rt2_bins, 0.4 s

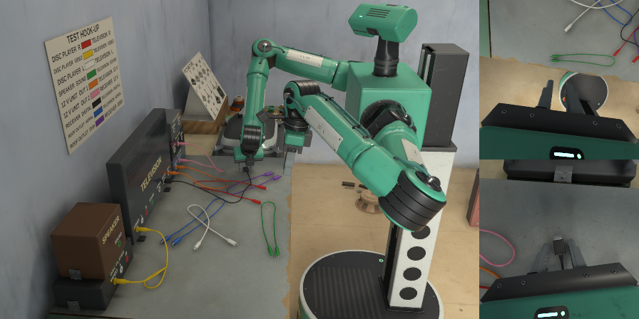R 517 -118 15, 15 -48 -87, -96 -29 -1, 34. L 353 372 273, 14 0 -99, 0 -100 0, 22. Base. Camera 357 1402 809, 11 -89 -44, -99 -11 -2

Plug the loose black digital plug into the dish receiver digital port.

0 128 128 128 127 128 128 255 128 128 128 128 128 128 203 128 128 128
